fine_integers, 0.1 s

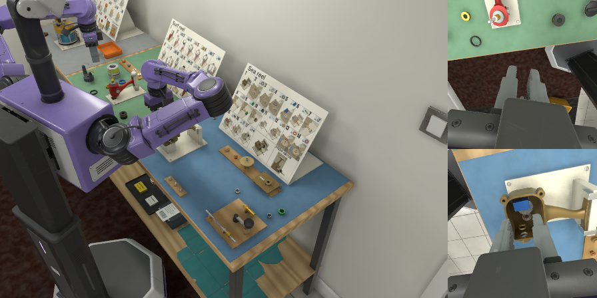R 378 -98 147, 0 0 -100, 95 -31 0, 29. L 436 298 257, 0 0 -100, -60 -80 0, 17. Base. Camera -447 -950 1043, 61 42 -67, 57 -82 0
37809,-9757,14660,25393,18496,91,2916,43640,29805,25655,-29766,10008,-18,1748,0,0,0

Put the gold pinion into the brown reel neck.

37850,-9760,15098,25394,18497,54,2916,43637,29790,25674,-29766,10006,-22,1748,5,2,-3
